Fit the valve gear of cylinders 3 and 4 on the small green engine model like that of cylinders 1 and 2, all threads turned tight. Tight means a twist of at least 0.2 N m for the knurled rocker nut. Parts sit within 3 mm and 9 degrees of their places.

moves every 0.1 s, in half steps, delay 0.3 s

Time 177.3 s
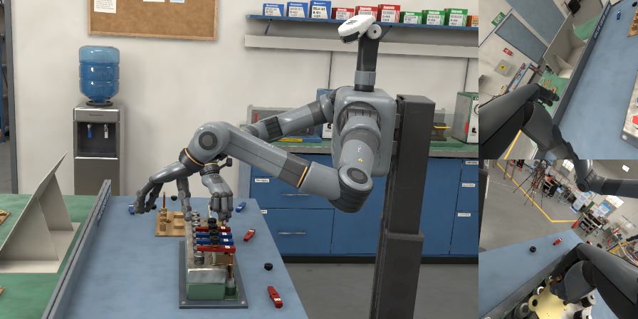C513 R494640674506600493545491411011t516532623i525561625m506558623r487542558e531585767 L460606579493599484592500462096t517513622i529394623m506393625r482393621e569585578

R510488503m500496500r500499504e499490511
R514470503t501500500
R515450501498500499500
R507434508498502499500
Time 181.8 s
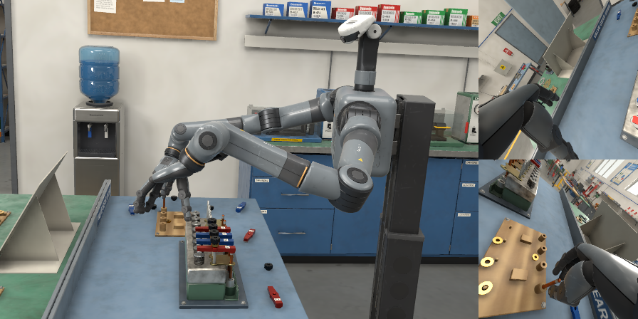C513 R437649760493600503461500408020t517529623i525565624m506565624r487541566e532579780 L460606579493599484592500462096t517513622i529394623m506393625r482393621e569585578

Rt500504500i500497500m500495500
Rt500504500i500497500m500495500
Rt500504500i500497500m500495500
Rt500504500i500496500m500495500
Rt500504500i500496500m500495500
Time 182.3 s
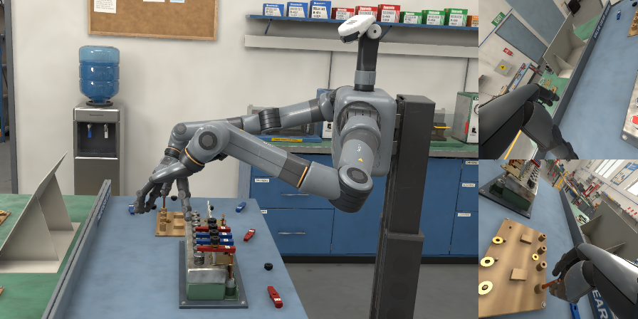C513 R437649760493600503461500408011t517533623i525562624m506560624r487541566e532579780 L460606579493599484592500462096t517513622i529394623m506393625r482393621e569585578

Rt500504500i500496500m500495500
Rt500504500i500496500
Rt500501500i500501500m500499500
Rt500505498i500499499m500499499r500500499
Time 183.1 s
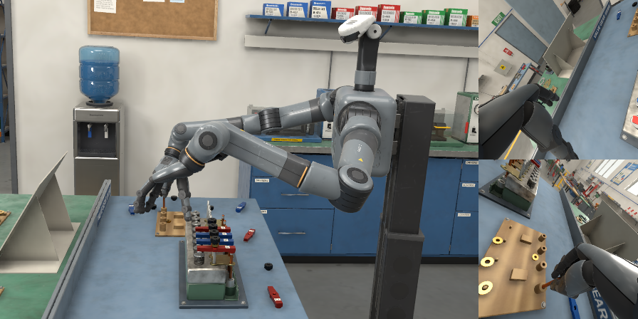C513 R437649760492600503461500408000t517539624i524558625m506552625r487541566e532579780 L460606579493599484592500462096t517513622i529394623m506393625r482393621e569585578

R501478498e503488517
R502468501t501504499r500500497
R501458503r500500497
R500450500
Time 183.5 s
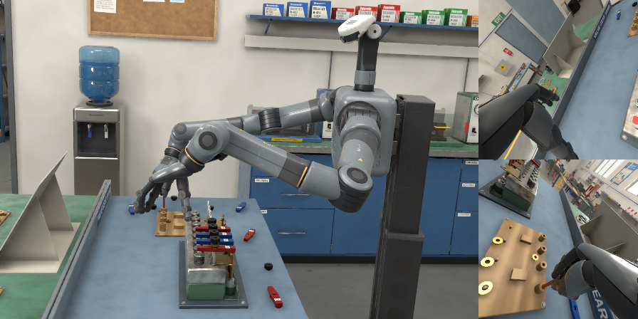C513 R437648760493600503461500408000t517541623i524557624m506551623r487541562e533579781 L460606579493599484592500462096t517513622i529394623m506393625r482393621e569585578

R503444495
R521450472498492499500r500501499
R543458445498482499500
R558468429500476500500e520496537
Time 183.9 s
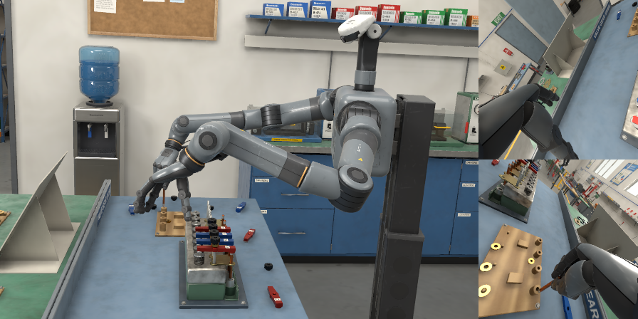C513 R437640760493600503461500408000t517541623i524557624m506551624r487541559e534576786 L460606579493599484592500462096t517513622i529394623m506393625r482393621e569585578

R564476422500472500500t501506498i500496499r500501499e517494529
R564480420500472500500t501507498i500495499
R564480418498472499500i500495498r500501499
R564478418499472497500i500494498
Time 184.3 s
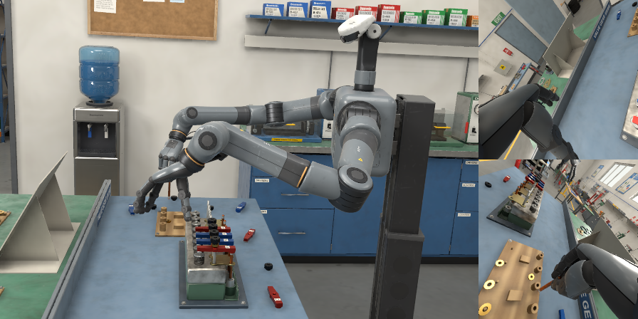C513 R445631749492600502471500404000t517541623i524557624m506551624r487542558e538574793 L460606579494599484592500462096t517513622i529394623m506393625r482393621e569585578

R564478420499472497500t501507498m500498500
R564478420498472499500
R563480420500472500500t502506498m500499500
R563480420500472500500t502504499i500495499
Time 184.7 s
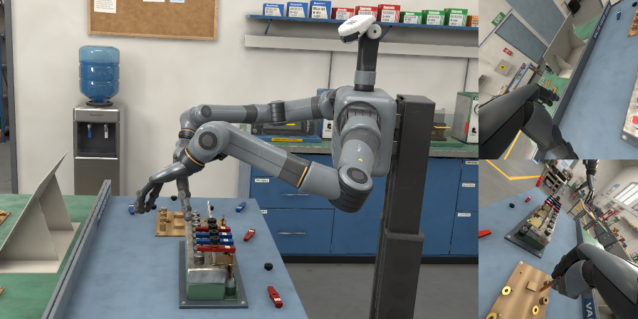C513 R459626732492600501492500400000t517541623i524557624m506551624r486543557e540574796 L460606579493599484592500462096t517513622i529394623m506393625r482393621e569585578

R563478420498472499500e485494481
R563478420498472499500i500495498
R565478419500472500500t501505498
R564480420500474500500
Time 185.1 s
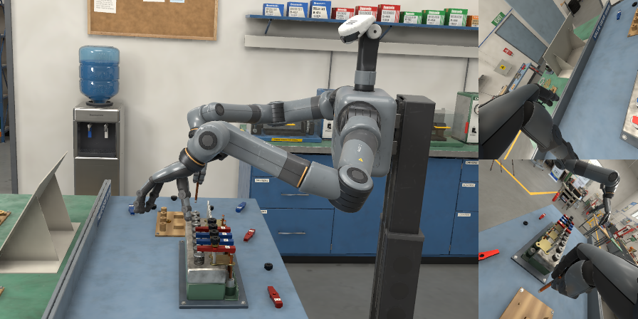C513 R472621714492600499513500401000t517541623i524557625m506550624r486543557e539575794 L460606579493599484592500462096t517513622i529394623m506393625r482393621e569585578

R560482425498474499500
R549494437498478499500
R534510454500484500500
R514526476
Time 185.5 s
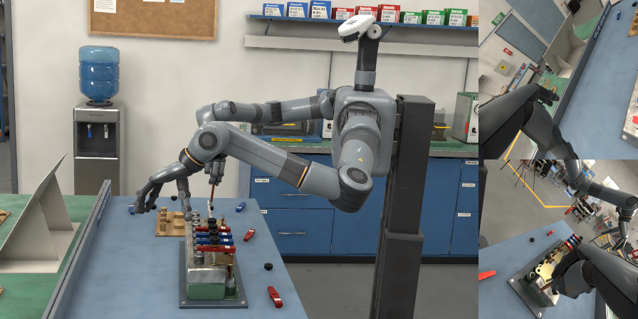C513 R486617696492600497533500406000t517541623i524556624m506550624r486543557e535574788 L460606579493599484592500462096t517513622i529394623m506393625r482393621e569585578

R497534492
R493528501
R495516502
R496508500
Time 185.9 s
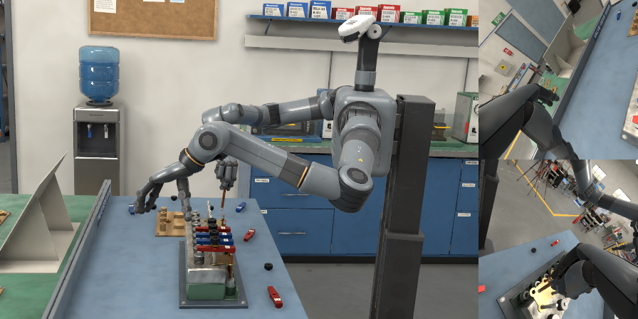C513 R494618686492600496545500411000t517541623i524556624m506550624r486543557e532576782 L460606579493599484592500462096t517513622i529394623m506393625r482393621e569585578

R498504499
hold
Rm500501500
hold
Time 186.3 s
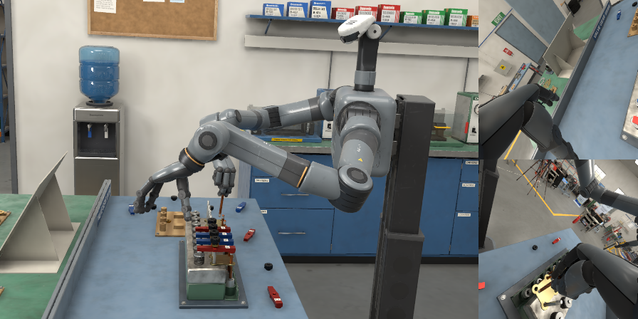C513 R492623686493600496545500411000t517541623i524556624m506550624r486543557e532577781 L460606579493599484592500462096t517513622i529394623m506393625r482393621e569585578

hold
R499500502497500496500
R498502504497500492500
R497504505496500489500e499500497
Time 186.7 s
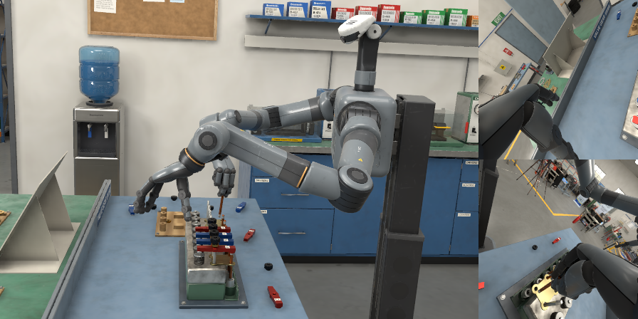C513 R492623686493600496545500410000t517541623i524557624m506550624r486543557e532578781 L460606579493599484592500462096t517513622i529394623m506393625r482393621e569585578

R497504505495500488500
R498502504496500491500
R501502503496500494500
hold
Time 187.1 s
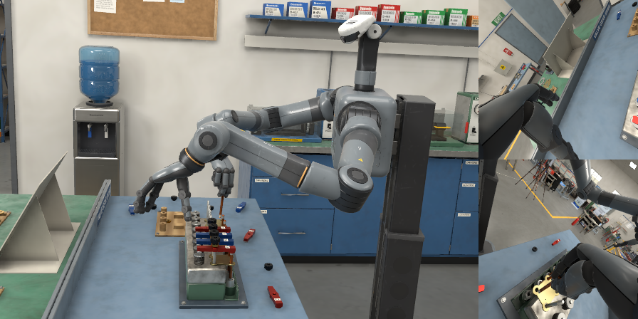C513 R492624686498600494544496411000t517541623i524557624m506550624r486543557e532578781 L460606579493599484592500462096t517513622i529394623m506393625r482393621e569585578

hold
hold
R500500500499500497500
R501504498498500495500
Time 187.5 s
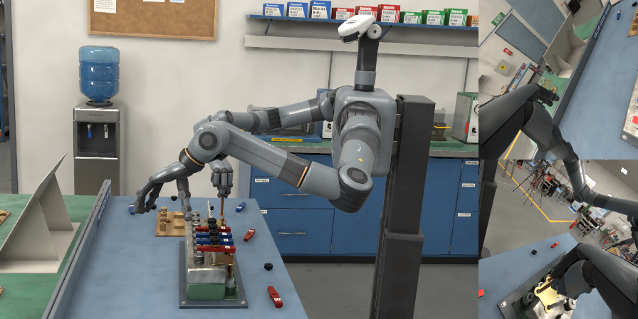C513 R492624687503600491544491411000t517541623i524557624m506550624r486543557e532579780 L460606579493599484592500462096t517513622i529394623m506393625r482393621e569585578

R503508499
R502512501
R500520500
R500526500
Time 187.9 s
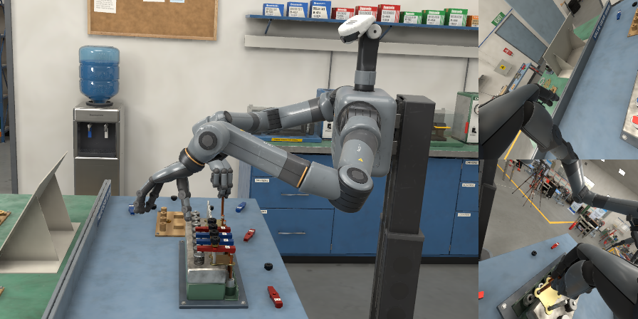C513 R492625686505599490544489411000t517541623i524557624m506550624r486543557e532579780 L460606579493599484592500462096t517513622i529394623m506393625r482393621e569585578

R499534502
R501538503
R502538501
R500534500
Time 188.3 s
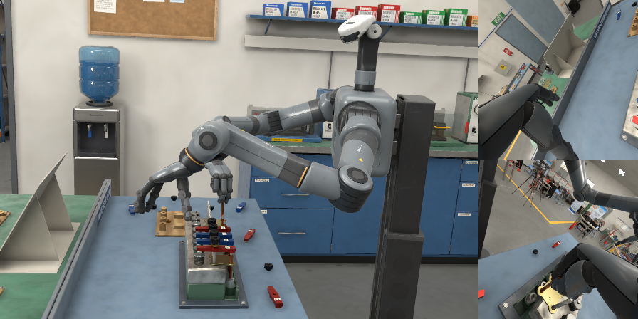C513 R492629686505599490544489411000t517541623i524557624m506550624r486543557e533581779 L460606579493599484592500462096t517513622i529394623m506393625r482393621e569585578

R500524500
R502516501
hold
hold
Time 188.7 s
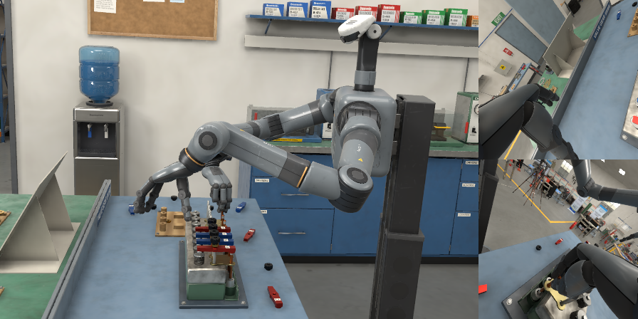C513 R492637687505599490544489411000t517541623i524557624m506550624r486543557e534585778 L460606579493599484592500462096t517513622i529394623m506393625r482393621e569585578

hold
Rt501502499i500497499
Rt501500500i500499500
Rt500499500i500501500m500501500
Rt500498500i500502500m500502500
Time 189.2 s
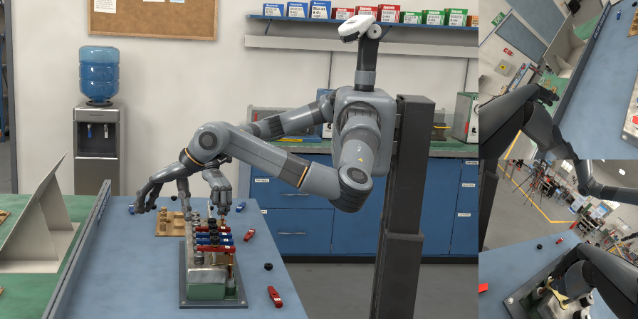C513 R493639687505599490544489411000t517541623i524557624m506550624r486543557e534586778 L460606579493599484592500462096t517513622i529394623m506393625r482393621e569585578

Rt500498500i500502500m500503500
Rt500497500i500503500m500504500
Rt500491501i501508500m500514501r500499503
Ri501509500m500515501r500498506
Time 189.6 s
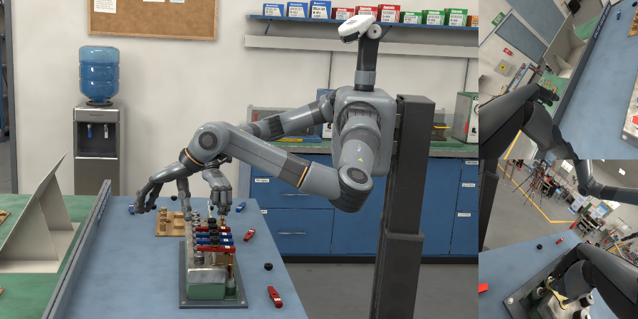C513 R493639687505599490544489411000t517540623i525558625m506551624r486543557e534586778 L460606579493599484592500462096t517513622i529394623m506393625r482393621e569585578

R500500500t500493500i501509499m500515500r500498507
Ri500502500m500505500r500499505
Ri500497500m500499500r500500504
Ri500495500m500496500
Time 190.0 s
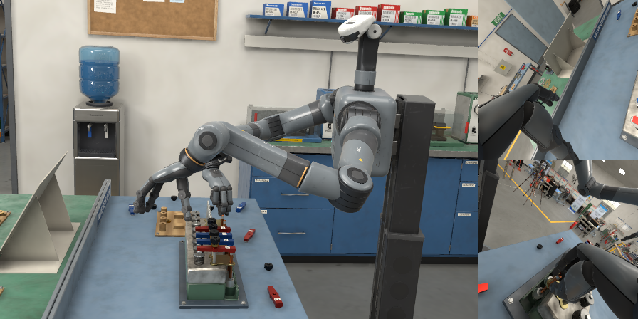C513 R493639687505599490544489411015t517533624i525566625m506562624r487542560e534586778 L460606579493599484592500462096t517513622i529394623m506393625r482393621e569585578

Rm500497500r500500502
hold
R504494502
R510486503
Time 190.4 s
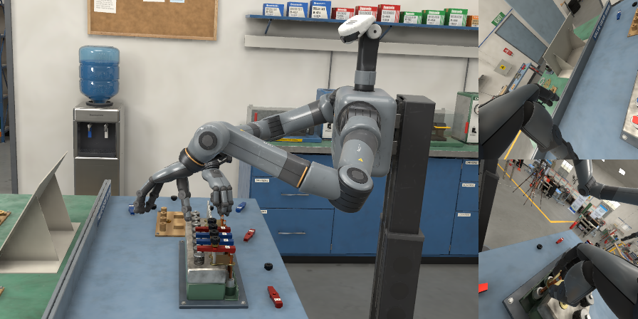C513 R492639687505599490544489411020t517530623i525566624m506566624r487541566e534586778 L460606579493599484592500462096t517513622i529394623m506393625r482393621e569585578

R514470503e499484515
R515450501e497476519
R513434502e495474515
R506428501e493472510
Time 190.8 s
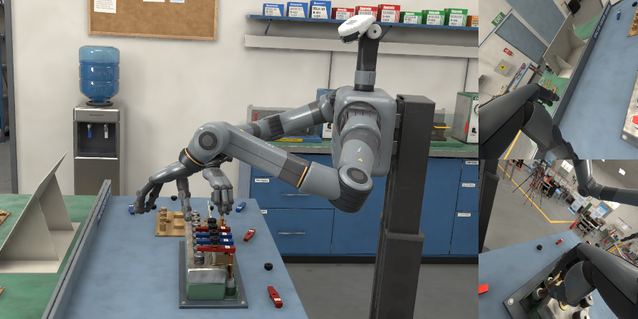C513 R493637687505599490544489411019t517530623i525565624m506565624r487541567e535585779 L460606579493599484592500462096t517513622i529394623m506393625r482393621e569585578

R500436500
R500456500
R500478500
R500492500
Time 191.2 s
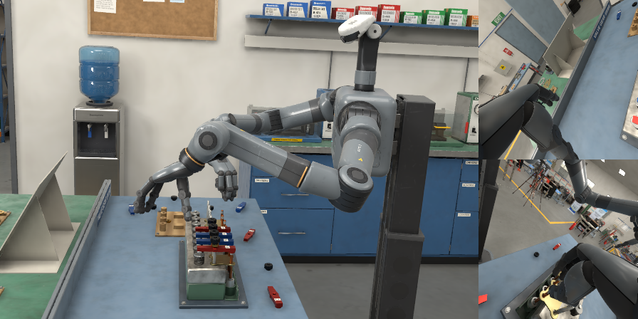C513 R496624687505599490544489411019t517530623i525565624m506565624r487541567e534580782 L460606579493599484592500462096t517513622i529394623m506393625r482393621e569585578

hold
hold
hold
Rt499495501i500506502m500496498
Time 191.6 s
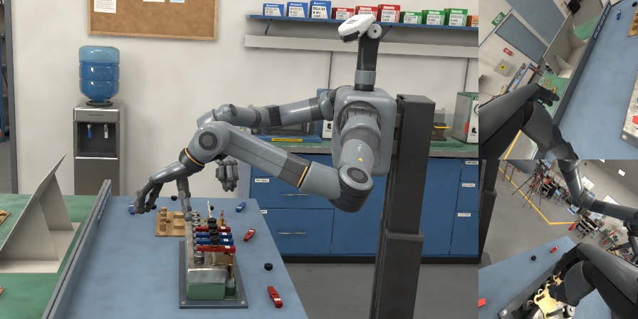C513 R496618687505599490544489411019t517530623i525565624m506565624r487541567e533577783 L460606579493599484592500462096t517513622i529394623m506393625r482393621e569585578

Rt499482503i502519504m500485487
Rt500468501i503530501m500478468
Rt500466498i503533497m500483461
Rt500474496m500495470
Rm500499484
hold
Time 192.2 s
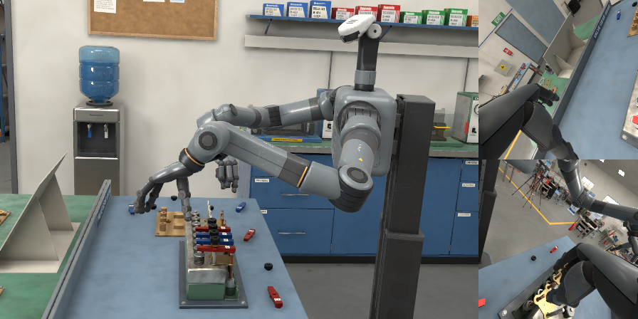C513 R496618687505599490544489411036t516513626i527583628m506549609r487541567e533577783 L460606579493599484592500462096t517513622i529394623m506393625r482393621e569585578

Rm500500495
Rt501499500
Rt501502501
R500494500t500512502i499494501
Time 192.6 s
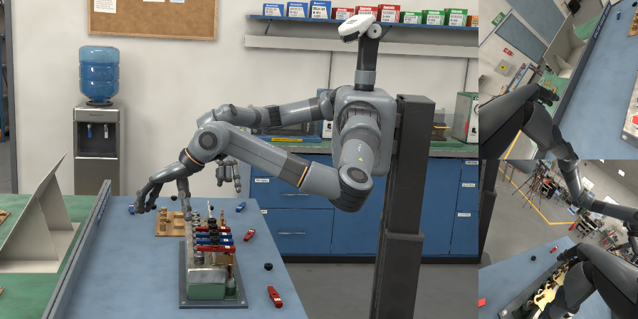C513 R496618687505599490544489411069t516488622i529605624m506543578r487541567e533577783 L460606579493599484592500462096t517513622i529394623m506393625r482393621e569585578

R499486502t500511501i499489501
R506488510496496504500t500510501i499489501
R515502523489488508500t500510500i499488500
R524524537483482512500t500512500i499489500
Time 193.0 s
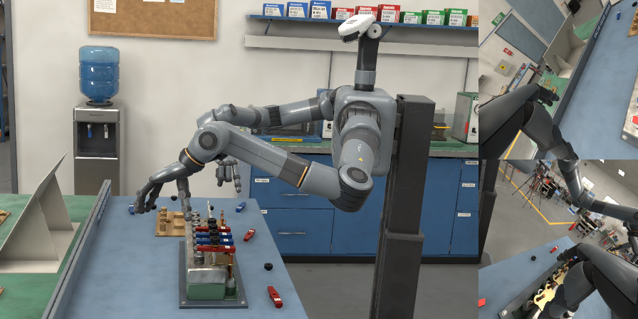C513 R496618687505599490544489411066t517491623i529603624m506544575r487541567e533577783 L460606579493599484592500462096t517513622i529394623m506393625r482393621e569585578

R529544546480480513500t500511500i499489500
R530556547479478514500t500511500i499489500
R530562547479478516500t500510500i499489500
R530562547479478516500t500509500i499488500e551530541
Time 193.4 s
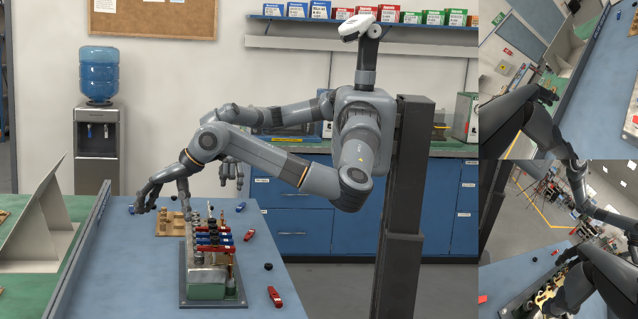C513 R498619691500599483551485415044t517505624i527587625m506544575r487541567e537580788 L460606579493599485592500462096t517513622i529394623m506393625r482393621e569585578

R530560547481478515500t500507500i500494500
R530560547481476515500t500499500
R530562547479476514500t500502499i499493499m500500499r500500499
R530562547479476514500t500501500i500498500m500501500r500499500
